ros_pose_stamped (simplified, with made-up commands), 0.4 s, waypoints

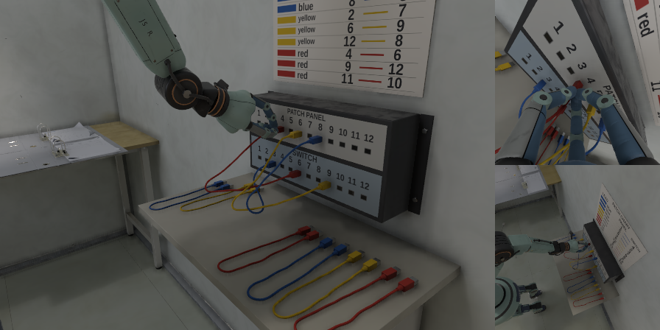R 651 96 217, 89 -1 -45, 21 -88 43, 0, tips 0 -10 147, 2 2 146, -10 4 147. Base. Camera 126 -531 414, 55 76 -34, 80 -59 -3
pose: {position: {x: 0.6512, y: 0.0960, z: 0.2174}, orientation: {x: 0.827, y: 0.207, z: 0.505, w: 0.133}}
gripper: {position: 0.0000}
thumb: {thumb_x: 0.0000, thumb_y: -0.0096, thumb_z: 0.1469}
index: {index_x: 0.0016, index_y: 0.0024, index_z: 0.1462}
middle: {middle_x: -0.0103, middle_y: 0.0036, middle_z: 0.1471}
base: {forward: 0.0000, left: 0.0000, turn_left: 0.000}

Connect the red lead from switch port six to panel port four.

pose: {position: {x: 0.6507, y: 0.0973, z: 0.2158}, orientation: {x: 0.823, y: 0.207, z: 0.511, w: 0.134}}
thumb: {thumb_x: 0.0000, thumb_y: -0.0116, thumb_z: 0.1458}
index: {index_x: 0.0078, index_y: 0.0043, index_z: 0.1454}
middle: {middle_x: -0.0093, middle_y: 0.0057, middle_z: 0.1452}
base: {forward: 0.0005, left: 0.0000, turn_left: 0.000}
